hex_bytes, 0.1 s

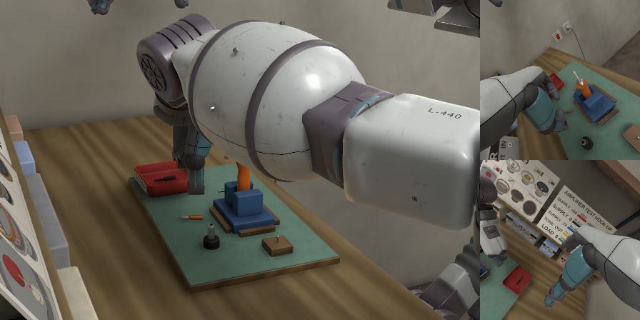R -159 136 1039, 0 100 0, -84 0 -54, 119, tips 21 -14 152, 30 130 154, 6 130 155. L -63 377 847, 0 100 3, 16 3 -99, 13, tips 24 -34 134, 26 -80 135, 9 -55 93. Camera 451, 1 37 93, 100 -2 0

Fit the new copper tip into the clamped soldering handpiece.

8008008008008008000008008008008008008008008008007FB7F68327F480184DE697FE7F77F4800800800800800800
